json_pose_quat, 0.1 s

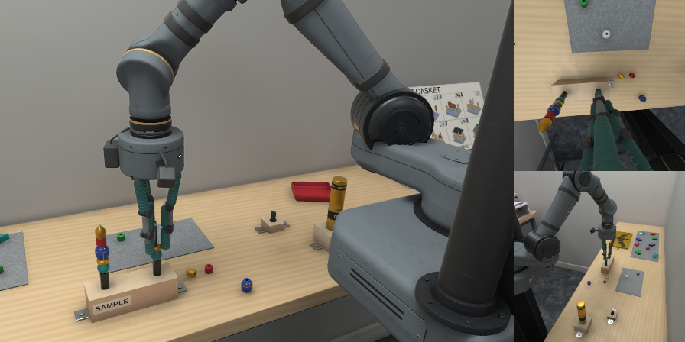R 373 366 973, -1 0 -100, 65 -76 0, 17. Camera -275 536 1393, 80 -45 -39, -47 -88 6
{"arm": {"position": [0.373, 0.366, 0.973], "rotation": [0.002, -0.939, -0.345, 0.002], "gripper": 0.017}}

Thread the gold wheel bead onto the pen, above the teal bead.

{"arm": {"position": [0.372, 0.366, 0.972], "gripper": 0.013}}
